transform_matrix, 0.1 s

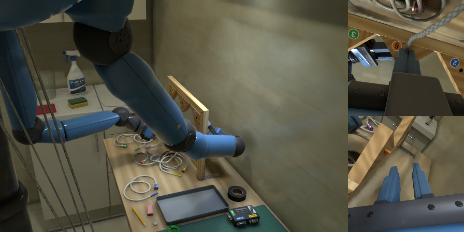R 643 -67 89, 32 90 -30, 79 -8 60, 25. L 549 12 97, 71 -50 -50, 51 85 -11, 5. Base. Camera -307 -720 731, 69 58 -43, 65 -76 2
right matrix: -0.520 0.793 0.317 0.643 0.432 -0.076 0.899 -0.067 0.737 0.604 -0.302 0.089; gripper: 0.025
left matrix: -0.475 0.515 0.714 0.549 0.178 0.850 -0.495 0.012 -0.862 -0.108 -0.496 0.097; gripper: 0.005
base: 0.000 0.000 0.000

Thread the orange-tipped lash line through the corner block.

left matrix: -0.476 0.515 0.713 0.554 0.178 0.851 -0.495 0.009 -0.862 -0.108 -0.496 0.097; gripper: 0.000
